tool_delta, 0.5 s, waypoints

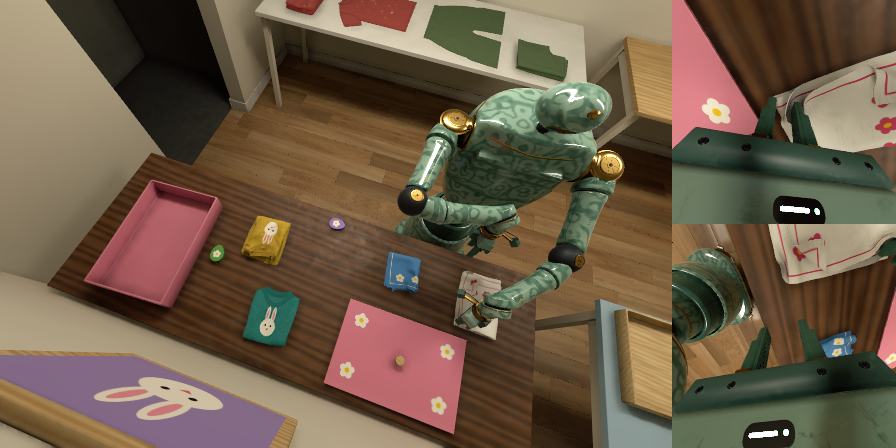R 549 984 369, -5 99 -15, -33 -15 -93, 40. L 512 1081 131, -10 99 -7, 82 12 56, 22. Base. Camera 1124, 4 90 42, 100 -5 0

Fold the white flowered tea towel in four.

R500500500 L492491479510501505500 B500500500
